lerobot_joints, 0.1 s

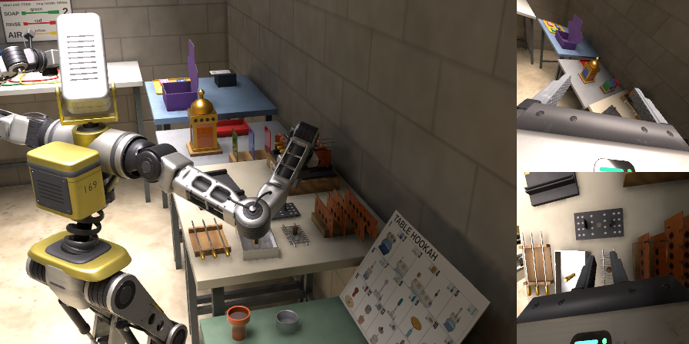R joints -7 70 36 102 -85 103 -45, 360 -454 992, 26 34 -90, 80 -60 0, 26. L joints 66 104 19 142 -74 83 71, 253 276 1300, 97 -5 -23, 2 -96 29, 110. Torso joints 377. Base. Camera -981 -1124 1705, 79 46 -41, 50 -87 -1
{"right_j1.pos": -7.5, "right_j2.pos": 70.2, "right_j3.pos": 36.1, "right_j4.pos": 102.1, "right_j5.pos": -85.4, "right_j6.pos": 103.3, "right_j7.pos": -45.0, "right_grip.pos": 23, "left_j1.pos": 66.0, "left_j2.pos": 103.5, "left_j3.pos": 19.4, "left_j4.pos": 142.2, "left_j5.pos": -73.6, "left_j6.pos": 82.6, "left_j7.pos": 71.5, "left_grip.pos": 100, "t1.pos": 376.8, "forward.pos": 0.0, "left.pos": 0.0, "turn_left.pos": 0.0}

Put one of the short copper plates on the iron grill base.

{"right_j1.pos": -7.6, "right_j2.pos": 69.9, "right_j3.pos": 36.6, "right_j4.pos": 102.2, "right_j5.pos": -85.5, "right_j6.pos": 103.6, "right_j7.pos": -45.0, "right_grip.pos": 23, "left_j1.pos": 66.3, "left_j2.pos": 103.6, "left_j3.pos": 19.6, "left_j4.pos": 142.2, "left_j5.pos": -73.2, "left_j6.pos": 82.8, "left_j7.pos": 71.5, "left_grip.pos": 100, "t1.pos": 376.8, "forward.pos": 51.4, "left.pos": -2.4, "turn_left.pos": -3.8}
